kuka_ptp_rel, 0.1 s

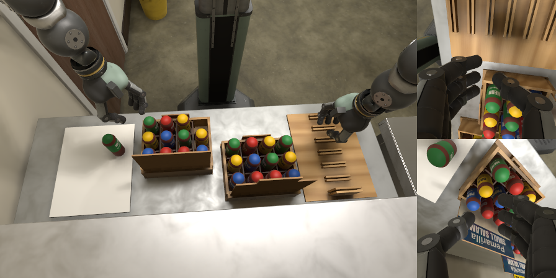R joints 92 72 -102 120 -69 -2 3, 450 -313 235, 11 18 -98, -70 72 5, 29, tips 0 -24 145, 23 23 147, 0 23 147, -23 22 147. L joints 95 36 -118 94 -69 10 -34, 500 229 172, -16 0 -99, 99 -2 -16, 15, tips 0 17 145, 23 -15 146, 0 -15 146, -23 -15 146. Torso joints 923. Base. Camera 767 -141 769, -39 4 -92, 8 100 1

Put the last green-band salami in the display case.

R: PTP_REL {A1 -0.10, A2 0.01, A3 -0.03, A4 -0.26, A5 0.10, A6 0.01, A7 -0.28}
R: GRIP(30.3)
L: GRIP(15.0)
